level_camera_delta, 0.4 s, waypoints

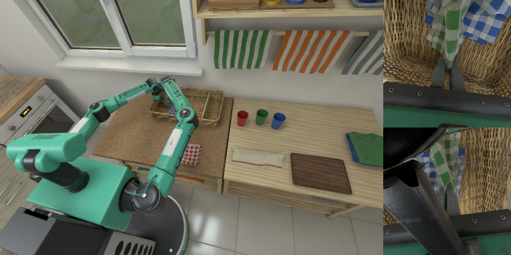R -226 916 940, 5 97 24, 21 -24 95, 3. L -329 950 967, 7 97 24, -21 25 -95, 8. Base. Camera 1038, -9 80 59, 99 11 0

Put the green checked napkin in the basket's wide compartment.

R500503497499500500501 L499503496499500500498 B500499500
